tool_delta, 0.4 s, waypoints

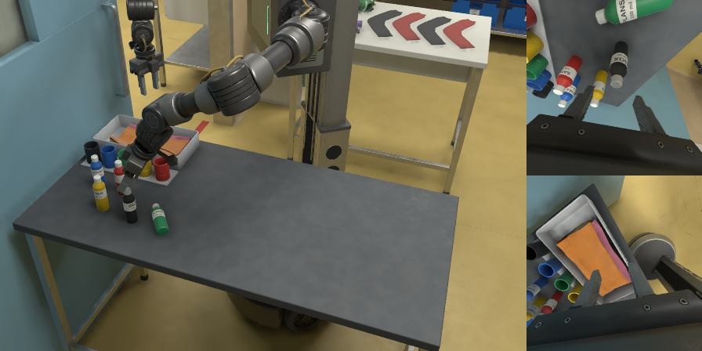R -381 940 1724, 0 100 0, 62 0 79, 46. L -378 986 1267, -49 87 9, -17 0 -99, 67. Base. Camera 1142, 1 61 80, 100 -1 0

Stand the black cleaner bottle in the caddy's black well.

R500500500 L517499531500500500494 B500500500
